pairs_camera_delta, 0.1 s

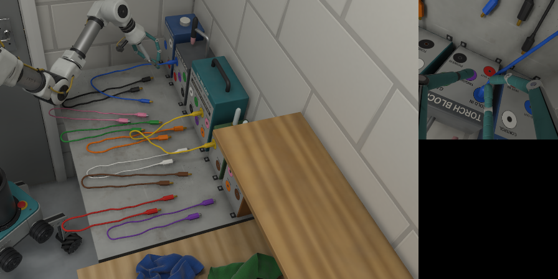R -216 -319 1851, 41 48 78, -25 -76 60, 22, tips 0 -35 199, 8 5 200, -7 4 199. Base. Camera 1372, 13 -65 -75

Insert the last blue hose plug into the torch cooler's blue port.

position x=-3 y=+5 z=+1 rotation rx=-0.2 ry=+0.4 rz=+0.6 grip=+1 thumb thumb_x=+0 thumb_y=+0 thumb_z=+0 index index_x=+0 index_y=+0 index_z=-1 middle middle_x=+0 middle_y=+0 middle_z=+0 | base forward=+0 left=+0 turn_left=+0.0
